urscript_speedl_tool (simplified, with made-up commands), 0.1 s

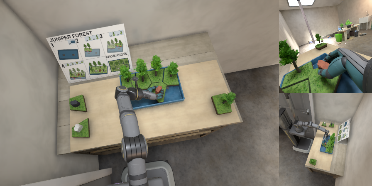R 46 860 356, 59 50 63, 73 -1 -68, 21, tips 12 22 104, 17 55 105, 3 55 105. Base. Camera 961, -7 93 36, 100 7 0

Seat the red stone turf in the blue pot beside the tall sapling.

speedl(in_tool([-0.010, 0.002, 0.010, 0.00, 0.00, 0.00]), a=5)
rq_move(238)
set_thumb([0.000, 0.000, 0.000])
set_index([0.000, 0.000, 0.000])
set_middle([0.000, 0.000, 0.000])
set_base([0.000, 0.000, 0.00])
